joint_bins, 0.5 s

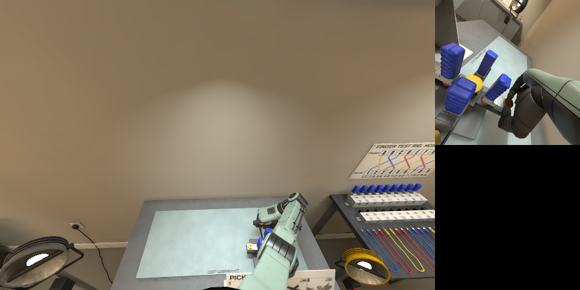R joints 35 40 39 31 -100 -124, 570 -227 108, 0 1 -100, 3 100 1, 10, tips 22 36 128, 23 78 131, 8 52 85, -13 49 76. Torso joints 775. Base. Camera 117 6 1010, 80 5 -60, 7 -100 0

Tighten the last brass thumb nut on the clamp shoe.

128 128 128 128 128 128 9 115 132 128 139 122 128 128 128 128 128 128 128 128 128 128 128
